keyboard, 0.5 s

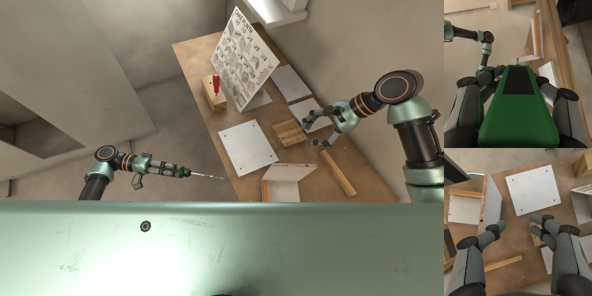R 285 520 294, -43 90 1, -15 -8 99, 39, tips 0 -29 145, 12 28 147, -12 28 146. L -151 605 193, 98 11 -16, -8 97 22, 35, tips 0 26 145, 12 -26 146, -12 -26 146. Base. Camera 786, 0 91 42, 100 0 0

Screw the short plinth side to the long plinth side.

R> d69 f78 s28 i3 e4 l17 L> d28 f46 w11 k7 q4 l3 x15
